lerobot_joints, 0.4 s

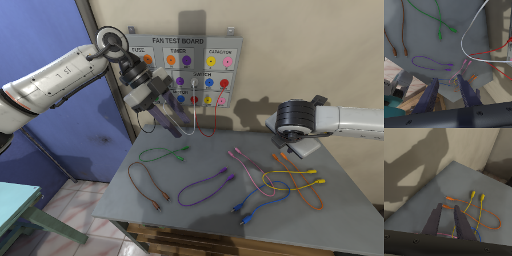R joints 101 52 -106 120 -123 99 133, 497 -335 136, 42 -49 -77, -87 -45 -19, 32. L joints 86 31 -66 86 -73 86 116, 491 33 227, -7 -55 -83, 87 -44 22, 49. Torso joints 304. Base. Head 0 40. Camera 155 0 503, 77 0 -64, 0 -100 0
{"right_j1.pos": 101.0, "right_j2.pos": 52.1, "right_j3.pos": -105.7, "right_j4.pos": 119.9, "right_j5.pos": -123.4, "right_j6.pos": 98.7, "right_j7.pos": 133.4, "right_grip.pos": 25, "left_j1.pos": 85.7, "left_j2.pos": 31.3, "left_j3.pos": -66.1, "left_j4.pos": 86.3, "left_j5.pos": -73.0, "left_j6.pos": 86.1, "left_j7.pos": 116.3, "left_grip.pos": 38, "t1.pos": 304.3, "forward.pos": 0.0, "left.pos": 0.0, "turn_left.pos": 0.0, "pan.pos": 0.0, "tilt.pos": 40.0}

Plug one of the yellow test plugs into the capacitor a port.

{"right_j1.pos": 94.7, "right_j2.pos": 52.4, "right_j3.pos": -110.9, "right_j4.pos": 110.0, "right_j5.pos": -124.3, "right_j6.pos": 103.1, "right_j7.pos": 136.1, "right_grip.pos": 25, "left_j1.pos": 81.3, "left_j2.pos": 30.1, "left_j3.pos": -65.1, "left_j4.pos": 85.5, "left_j5.pos": -67.0, "left_j6.pos": 82.0, "left_j7.pos": 127.3, "left_grip.pos": 38, "t1.pos": 306.4, "forward.pos": 0.0, "left.pos": 0.0, "turn_left.pos": 0.0, "pan.pos": 0.0, "tilt.pos": 40.0}
